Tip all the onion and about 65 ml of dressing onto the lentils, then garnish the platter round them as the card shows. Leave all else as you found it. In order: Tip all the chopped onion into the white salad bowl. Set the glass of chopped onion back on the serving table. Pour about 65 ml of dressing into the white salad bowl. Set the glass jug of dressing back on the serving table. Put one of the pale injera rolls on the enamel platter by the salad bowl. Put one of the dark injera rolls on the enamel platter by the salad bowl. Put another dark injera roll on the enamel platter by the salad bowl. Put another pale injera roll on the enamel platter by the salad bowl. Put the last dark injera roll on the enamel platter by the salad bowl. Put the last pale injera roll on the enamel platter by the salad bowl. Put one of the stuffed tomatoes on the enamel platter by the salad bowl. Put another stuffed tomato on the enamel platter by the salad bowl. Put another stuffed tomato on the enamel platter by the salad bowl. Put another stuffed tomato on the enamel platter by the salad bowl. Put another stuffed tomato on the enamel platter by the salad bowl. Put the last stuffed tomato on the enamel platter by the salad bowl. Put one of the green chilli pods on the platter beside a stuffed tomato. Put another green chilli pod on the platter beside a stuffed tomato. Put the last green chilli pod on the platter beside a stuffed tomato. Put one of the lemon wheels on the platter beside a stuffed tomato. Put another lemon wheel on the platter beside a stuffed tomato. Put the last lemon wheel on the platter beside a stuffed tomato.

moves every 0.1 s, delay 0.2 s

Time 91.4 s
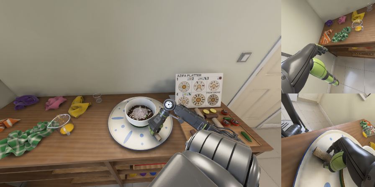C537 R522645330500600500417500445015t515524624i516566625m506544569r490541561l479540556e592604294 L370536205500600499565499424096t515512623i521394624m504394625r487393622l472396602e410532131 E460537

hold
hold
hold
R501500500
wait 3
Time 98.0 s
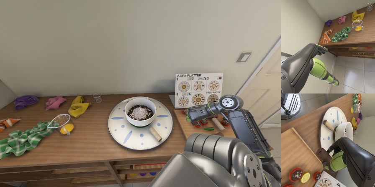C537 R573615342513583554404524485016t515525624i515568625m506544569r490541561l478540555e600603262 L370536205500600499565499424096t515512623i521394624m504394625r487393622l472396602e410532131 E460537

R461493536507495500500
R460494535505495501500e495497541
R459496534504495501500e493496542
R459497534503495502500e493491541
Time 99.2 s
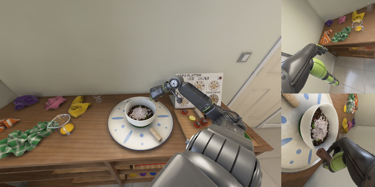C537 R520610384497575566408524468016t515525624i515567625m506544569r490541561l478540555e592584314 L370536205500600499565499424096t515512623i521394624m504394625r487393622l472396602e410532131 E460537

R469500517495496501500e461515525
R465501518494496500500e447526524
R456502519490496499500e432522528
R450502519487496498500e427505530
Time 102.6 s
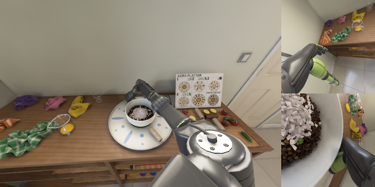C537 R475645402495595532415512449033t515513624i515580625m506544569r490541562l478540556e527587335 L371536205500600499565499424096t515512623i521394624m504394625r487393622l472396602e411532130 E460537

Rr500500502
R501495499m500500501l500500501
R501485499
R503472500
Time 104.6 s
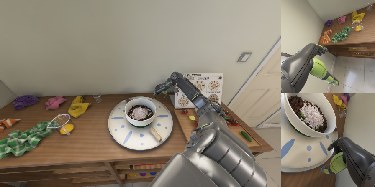C537 R542623396508598520401506511037t515511624i515582625m506543574r491540566l479539559e588587316 L370536205500600499565499424096t515512623i521394624m504394625r487393622l472396602e410532131 E460537

R547500476497516501500
R548501474497517501500
R548502472497517502500
R547502470497516502500
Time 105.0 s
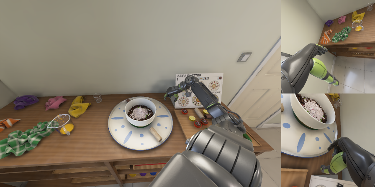C537 R563623386509599514406504533037t515511624i515582625m506543574r491540566l479539559e596593302 L370536205500600499565499424096t515512623i521394624m504394625r487393622l472396602e410532131 E460537

R545503468497516501500
R543504467496516502500
R542505465497516502500
R540506463497516502500
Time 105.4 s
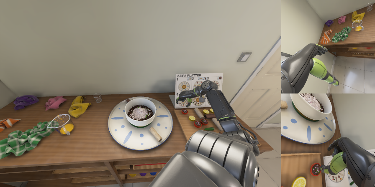C537 R585624371508599508418502558037t515511624i515582625m506543574r491540566l479539559e599600287 L370536205500600499565499424096t515512623i521394624m504394625r487393622l472396602e410532131 E460537

R538507461497516502500
R535507459498515502500
R531508457498515502500
R529508456498514502500
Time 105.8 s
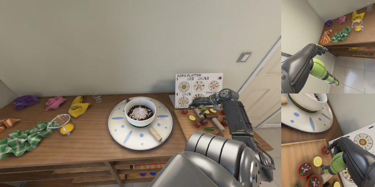C537 R600626357506600504432501573037t515511624i515582625m506543574r491540566l479539559e599605271 L370536205500600499565499424096t515512623i521394624m504394625r487393622l472396602e410532131 E460537

R527508455499514502500
R526509455499514502500
R524509457499513502500
R520510464499511502500
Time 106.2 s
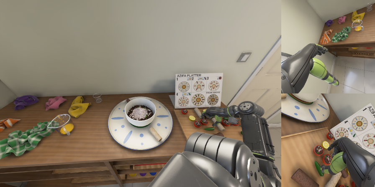C537 R612630337503600502449500586037t515511624i515582625m506543574r491540566l479539559e595609254 L370536205500600499565499424096t515512623i521394624m504394625r487393622l472396602e410532131 E460537

R513513477499507501500
R506513490499503501500
R502508498
hold
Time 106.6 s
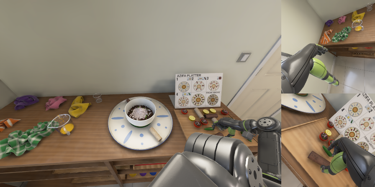C537 R620635324500600501462499592037t515511624i515582625m506543574r491540566l479539559e592610246 L370536205500600499565499424096t515512623i521394624m504394625r487393622l472396602e409532132 E460537

hold
hold
hold
hold
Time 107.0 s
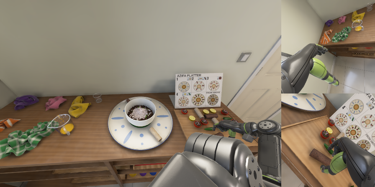C537 R620636324500600500462500592037t515511624i515582625m506543574r491540566l479539559e591610245 L370536205500600499565499424096t515512623i521394624m504394625r487393622l472396602e409532131 E460537

R498500502
hold
R498500502
hold
hold
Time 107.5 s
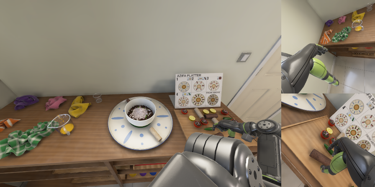C537 R620636324500600500462500592037t515511624i515582625m506543574r491540566l479539559e591610246 L370536205500600499565499424096t515512623i521394624m504394625r487393622l472396602e409532131 E460537

R500508500500501500500t500504500i500496500
R499517500500502500500t500505500i500495500
R499521501500502500500i500495500
R499518501t500504500i500495500
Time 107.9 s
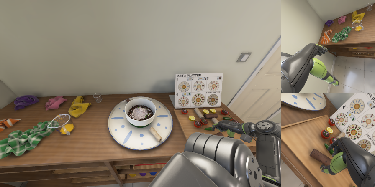C537 R619641324500600500464500593031t515515624i515579625m506543574r491540566l479539559e590612245 L370536205500600499565499424096t515512623i521394624m504394625r487393622l472396602e410532131 E460537

R499511501t500503500i500495500
Rt500503500i500495500
Rt500503500i500495500
R500499500t500503500i500495500
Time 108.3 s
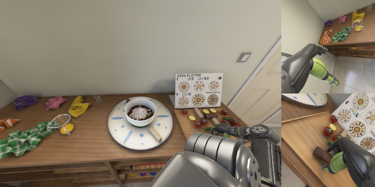C537 R619645324500600501464499593026t515518624i515573625m506543574r491540566l479539559e588613245 L370536205500600499565499424096t515512623i521394624m504394625r487393622l472396602e410532131 E460537

Rt500504500i500495500
Ri500495500
Rt500504500i500495500
R499498501t500501500i500498499
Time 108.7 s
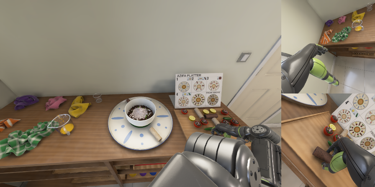C537 R620645324500600501464499593020t515521624i515568626m506543574r491540566l479539559e588613245 L370536205500600499565499424096t515512623i521394624m504394625r487393622l472396602e410532131 E460537

R499490501t500503500i500496499m500500498r500501498l500500499
R498480502i500497499m500500497r500500497l500500497
R492469507500499500500t500505499i500495499m500500497
R483463513500498500500m500500497r499500497
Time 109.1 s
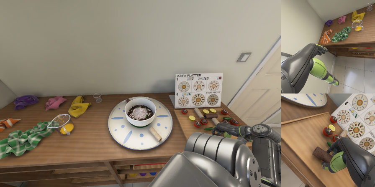C537 R619641324500600501464499593019t515521624i515567625m506544573r491540564l479539558e589612245 L370536205500600499565499424096t515512623i521394624m504394625r487393622l472396602e409532131 E460537

R472465520500496500500m500500497l500501498
R464472526500495500500
R461475529500494500500r500501499e507499524
R461476528500494500500
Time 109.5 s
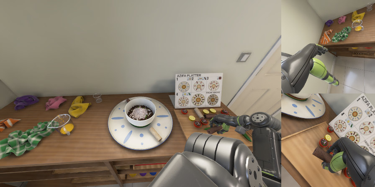C537 R606626333500600501458499591017t515522624i515566625m507544569r490540561l478540555e593610250 L370536205500600499565499424096t515512623i521394624m504394625r487393622l472396602e410532131 E460537

R459477526500494500500
R457479524500494500500
R454482521500493501500
R452484518500493501500
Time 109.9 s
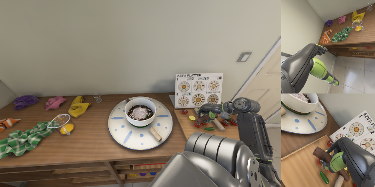C537 R591617343501600501451500587017t515523624i515566625m507544569r490541561l478540555e596608261 L370536205500600499565499424096t515512623i521394624m504394625r487393622l472396602e410532131 E460537

R450487515500493500500
R449489512500492500500
R448492509500492501500
R447494507500492501500
